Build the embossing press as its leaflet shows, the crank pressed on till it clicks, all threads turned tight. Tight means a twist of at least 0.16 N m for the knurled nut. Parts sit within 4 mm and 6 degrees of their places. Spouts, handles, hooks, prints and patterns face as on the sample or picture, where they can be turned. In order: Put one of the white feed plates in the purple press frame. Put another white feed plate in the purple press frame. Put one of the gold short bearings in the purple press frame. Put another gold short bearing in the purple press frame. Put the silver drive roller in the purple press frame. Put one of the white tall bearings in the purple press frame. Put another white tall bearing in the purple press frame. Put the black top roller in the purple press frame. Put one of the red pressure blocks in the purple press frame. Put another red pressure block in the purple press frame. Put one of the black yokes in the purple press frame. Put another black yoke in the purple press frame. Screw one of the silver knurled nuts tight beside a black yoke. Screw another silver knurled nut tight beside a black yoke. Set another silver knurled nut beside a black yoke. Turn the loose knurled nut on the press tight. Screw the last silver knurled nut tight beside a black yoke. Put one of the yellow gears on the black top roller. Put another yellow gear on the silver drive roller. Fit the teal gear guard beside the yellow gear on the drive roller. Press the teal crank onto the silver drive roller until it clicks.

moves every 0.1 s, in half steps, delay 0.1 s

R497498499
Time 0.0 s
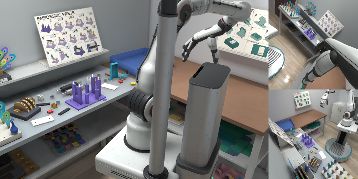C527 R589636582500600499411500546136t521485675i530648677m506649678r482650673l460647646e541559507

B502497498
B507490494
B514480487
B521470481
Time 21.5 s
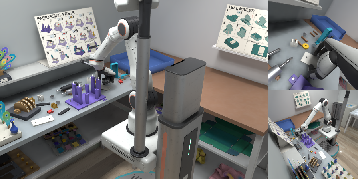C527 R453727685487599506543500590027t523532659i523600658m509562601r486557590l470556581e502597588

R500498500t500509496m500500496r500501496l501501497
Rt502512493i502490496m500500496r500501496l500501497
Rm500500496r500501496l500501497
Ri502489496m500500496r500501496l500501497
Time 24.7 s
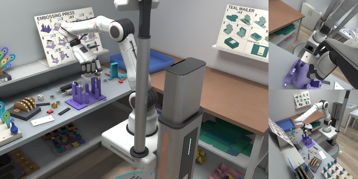C527 R446685638510599511574501433029t524532655i524600657m509564589r486561580l469559572e491600587

R501582493
R501568497
R502542499
R502520499
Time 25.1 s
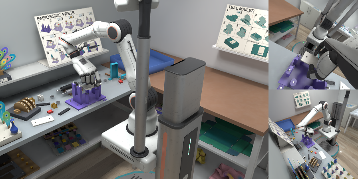C527 R445701635511599511573500432029t524532655i524600657m509564589r486561580l469559572e488602589

R504506500
hold
R502498499
hold
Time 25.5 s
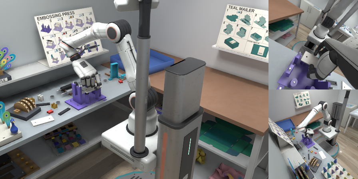C527 R445704635510599511573500432029t524532655i524600657m509564589r486561580l469559572e488602590

hold
R501504502497498499500
R501508502
R501508502497498499500
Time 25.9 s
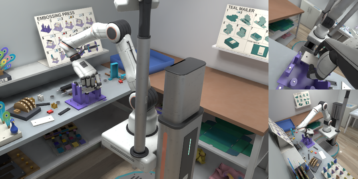C527 R445705635510599510574499433029t524532655i524600657m509564589r486561580l469559572e487602590

R502504499
R502504499
R504508498
R502510499
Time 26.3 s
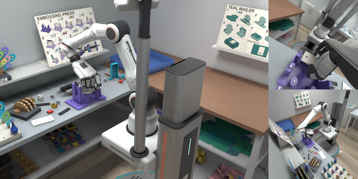C527 R445706635510599509574498433029t524532655i524600657m509564589r486561580l469559572e486603591

R502510499
R502508499
R502498499
hold
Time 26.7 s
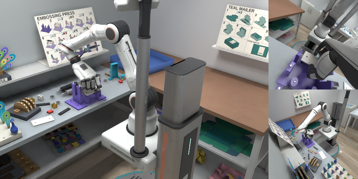C527 R445708635510599509574498433029t524532655i524601657m509564589r486561580l469559572e486603591

hold
hold
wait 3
R501502502499500498500
R501506502498502496500
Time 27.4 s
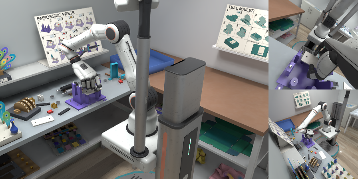C527 R445708635510599509574498433029t524532655i524601657m509564589r486561580l469559572e486603591

hold
hold
hold
R502496499t500505499i501494498
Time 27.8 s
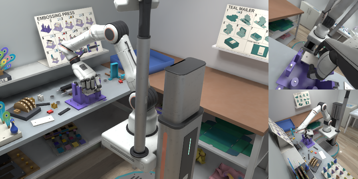C527 R445709635512599508574496432028t523532655i524601657m509564589r486561580l469559572e485604592

R502492499t500501500i500499500
R502490499t500499501i500501502
R501484497t498499502i499502504
R501464497t497497506i499503505
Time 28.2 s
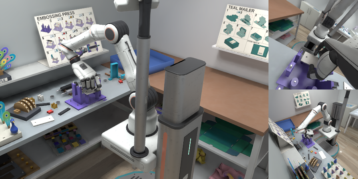C527 R445707635512599508574497432029t523532655i524601658m509564589r486561580l469559572e485604592

R501442497t499498505m500498507r500497504l501498505
R490436487t498498505i499503505m500499508r500496506l500498505
R474442472500498500500m500500509r500499507l501497508
R459462457502492499500m500500508r500499505l500499505
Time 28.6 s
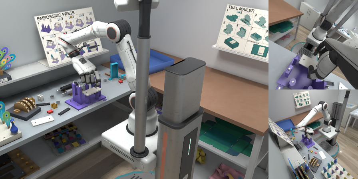C527 R444697634511599508574497433033t521529662i522605664m509562595r486558584l469557576e488602589

R450482448502482499500t500499501m500499507l500500504
R453496449499468498500t502498502r500500503l501500502
R462500456500456500500m500500502r500500503l501500502
R467500462500448500500r500500503l501500502
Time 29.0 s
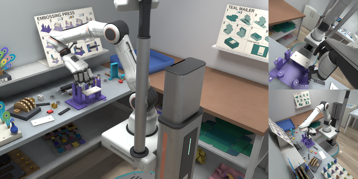C527 R434692625511599510582497443035t520528664i522606666m509562604r486557589l469556582e484602585

R471498465500446500500t500499500r500500503l500500502
R472498467501446502500l500499502
R471498465501446502500
R471498465501444502500
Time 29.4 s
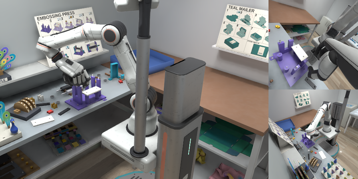C527 R427692617506599514598497480036t521526665i522606666m509562605r486557593l469556584e483601578

R472498467500444500500
R472498467498446501500
R471498469499446503500
R473498468501446502500
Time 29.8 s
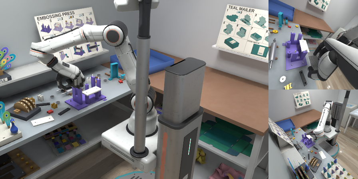C527 R420692610500599515598497521037t521526665i522606666m509562605r486558593l469555585e486599571

R473498468501446502500
R470500467499444503500
R471500469499446503500
R474506472500446500500
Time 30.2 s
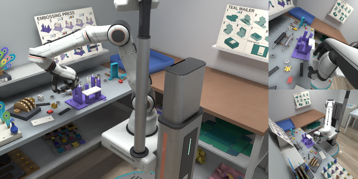C527 R412692603493599513581498559037t521526665i522606666m509562605r486558593l469555585e491597567

R478512475500446500500
R479522477499446503500
R479528479499446503500
R480530480499446503500
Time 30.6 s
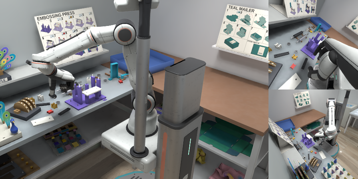C527 R406696597489599509550498587037t521526665i522606666m509562605r486558593l469555585e497595564

R481530482499446503500
R483530481499446503500
R480530480498446501500
R478530481498446501500
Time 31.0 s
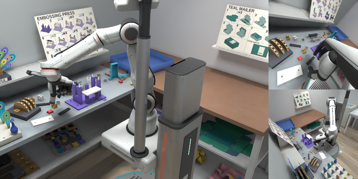C527 R401703592487599503511498599037t521526665i522606666m509562605r486558593l469555585e503594564

R479530483499446503500
R479532483499446503500
R479530483499448503500
R479530483499456503500
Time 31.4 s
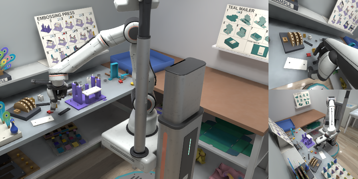C527 R396710587487599497470499595037t521526665i522606666m509562605r486558593l469555585e507593564

R480526485497466503500
R485520491498480501500
R491512495498492501500
R497506499
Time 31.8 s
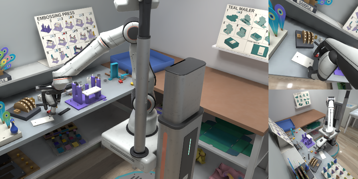C527 R392716583489599493446499584037t521526665i522606666m509562605r486558593l469555585e506593565

hold
hold
R501498502
R501498502
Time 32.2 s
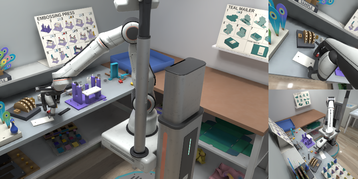C527 R391717582488599493445500584037t521526665i522606666m509562605r486558593l469555585e505594565

R502498504
R502496505
hold
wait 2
R494506496
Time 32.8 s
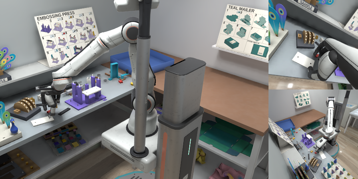C527 R391717583488599493445500584037t521526665i522606666m509562605r486558593l469555585e505594565

R485514491
R474524486
R468530484
R474530486
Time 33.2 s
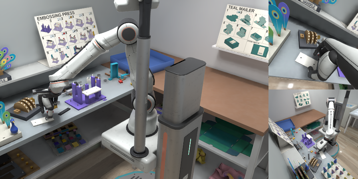C527 R386721581489599493445500584037t521526665i522606666m509562605r486558593l469555585e500595564

R484524490
R494514496
R499508498t501502496i500499496
R502506499t500504499i500497499l501500499
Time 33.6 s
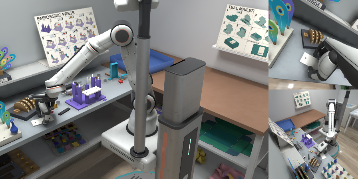C527 R383725579489599493445500584036t521526665i522606666m509562605r486558593l469555585e493597564

R502506499t500502497i500499497l501500500
R500506500t502506492i502494492
Rt502510492i502490492
Rt502509495i502490496
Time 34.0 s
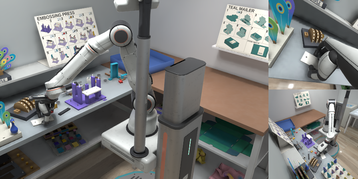C527 R383727578489599493445500584027t523533658i523600658m509562605r486558593l470555585e492597563

R503498501t499498503i500501500
Rt498501502i500498499m500500497r500500497l500501497
Rt499503502i500497499m500500495r500500496l500500496
R501498502t500502499i500498498r500500496l500500496
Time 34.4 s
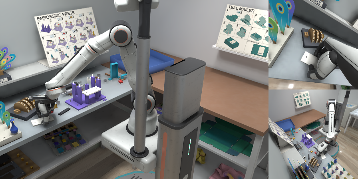C527 R383727578488599493445500584027t522532659i523600658m509562603r486558591l470556583e491597563

Rt500502498m500500496r499501497l500501497
R502498499
Rt501505495i501496498r500501498
Rt501506495i501495498m500500498l501500499
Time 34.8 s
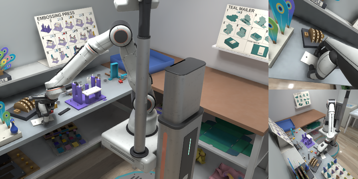C527 R383727578488599493445500584028t523532658i523600657m509562598r486558588l469557579e491597563

Ri501494498r500500498l501500498
R501498502t501507497i501493498m500500498r500501498
Rm500500498r500501497l500501498
R503496501t500508498i501492498m500501497l500501498
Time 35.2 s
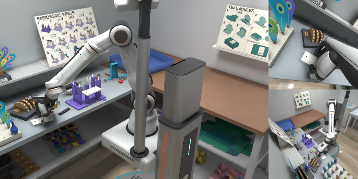C527 R383727578488599493445500584028t524532655i524600657m509562596r486559585l470557577e492597563

R503492501t500510498i501490497r499501498l500501498
R503486501
R506470508t501511497i502489496m500500498r500501498l500500498
R512450517500498500500
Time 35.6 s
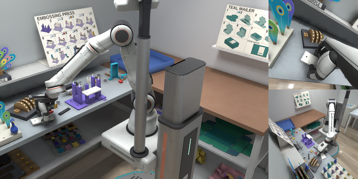C527 R383725579488599493445500584028t523532655i523600657m509563593r486560583l469558575e493597564

R520428530498496501500t500513496i502487496m500500497r500501498l500501498
R525414541500494500500
R530406546500494500500
R530404548500494500500m500501499r499501498l501500499
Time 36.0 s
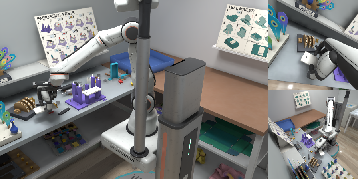C527 R387709586488599492442499582028t523532655i523600657m509563590r486561581l469559573e505594565

R531404550500494500500
R531406550499494498500
R534414555499494498500
R538430560502494499500
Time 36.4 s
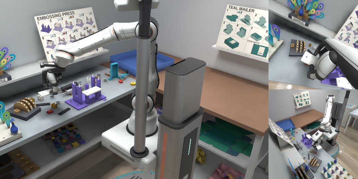C527 R393689596488599491439500579029t523532655i523600657m509564590r485561580l469559572e521592565

R544454572502494499500
R551476584502494499500
R555492592500494500500
R556498595500494500500
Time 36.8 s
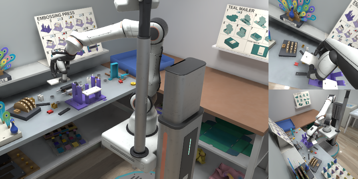C527 R403681612489599491435500576029t523532655i523600657m509564590r485561579l469559572e530593562

R557500597502494499500
R558500594502494499500
R558500594502494499500
R558502594504494498500
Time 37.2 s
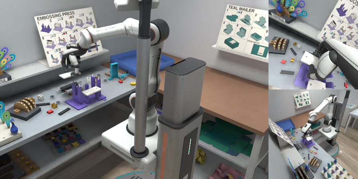C527 R415681633489599489432500573029t523532655i523600657m509564590r485561579l469559572e530593559

R550516581504494498500
R539534566502494499500
R523562540502494499500
R511582519502494499500
